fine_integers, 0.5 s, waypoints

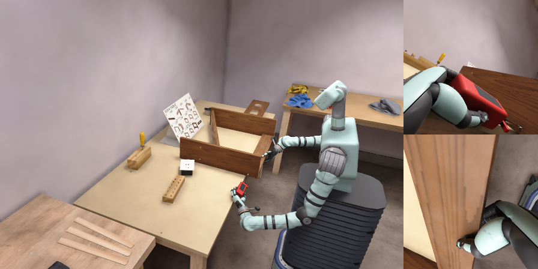R 449 -226 734, 64 77 -1, -1 0 -100, 12, tips 14 27 104, 18 51 105, 6 52 105. L 491 189 744, 9 -100 3, -90 -10 -42, 36, tips 13 -15 104, 17 -64 105, 3 -64 105. Base. Camera 242 1466 1787, 32 -82 -47, -92 -38 4
44893,-22621,73390,-15083,5531,-5417,1220,1436,2656,10385,1821,5119,10461,621,5153,10495,49060,18947,74396,10347,-14640,16042,3647,1253,-1499,10441,1732,-6430,10489,321,-6383,10527,0,0,0

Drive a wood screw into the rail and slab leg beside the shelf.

44914,-22187,73406,-15068,5531,-5390,0,1994,6654,7799,1630,2364,8958,410,3363,9581,49069,17788,74338,10318,-14649,16038,2167,1564,-4355,9542,1721,-5292,10302,389,-5151,10233,-9,-3,-1
